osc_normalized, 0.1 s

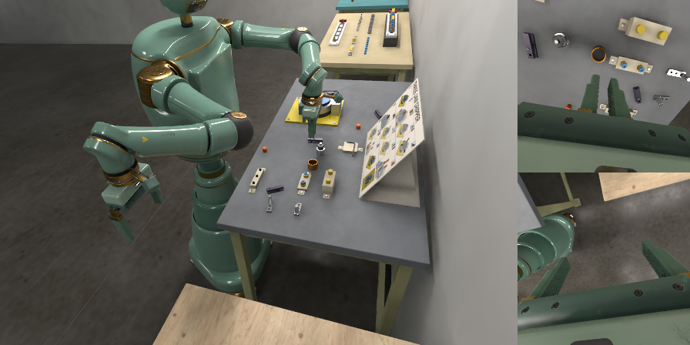R 162 -579 274, 0 0 -100, 0 -100 0, 110. L 451 -1 173, -1 0 -100, 0 -100 0, 15. Base. Camera 635 -972 805, -30 72 -63, 95 31 -10

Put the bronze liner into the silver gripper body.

[0.000, 0.000, 0.000, 0.000, 0.000, 0.000, -1.00, -0.003, 0.016, -0.141, 0.000, 0.000, 0.000, 1.00, 0.000, 0.000, 0.000]
